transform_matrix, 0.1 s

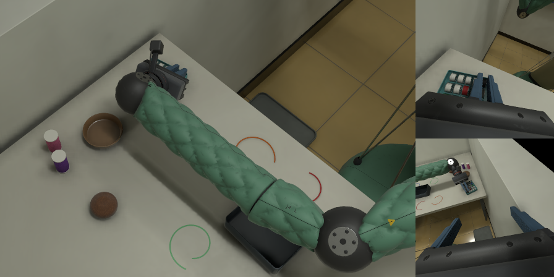R 495 -497 308, 70 30 -64, 45 -89 8, 110. L 754 -232 38, -55 -61 -57, -74 67 0, 11. Camera 924 560 1135, -16 -47 -87, -97 22 5
right matrix: 0.550 0.452 0.702 0.495 0.345 -0.889 0.302 -0.497 0.761 0.076 -0.645 0.308; gripper: 0.110
left matrix: -0.382 -0.743 -0.549 0.754 -0.427 0.669 -0.608 -0.232 0.819 0.002 -0.573 0.038; gripper: 0.011

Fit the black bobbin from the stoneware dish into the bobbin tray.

right matrix: 0.549 0.452 0.703 0.495 0.345 -0.889 0.301 -0.498 0.761 0.077 -0.644 0.308
left matrix: -0.383 -0.743 -0.549 0.755 -0.427 0.669 -0.608 -0.232 0.819 0.002 -0.573 0.038; gripper: 0.015
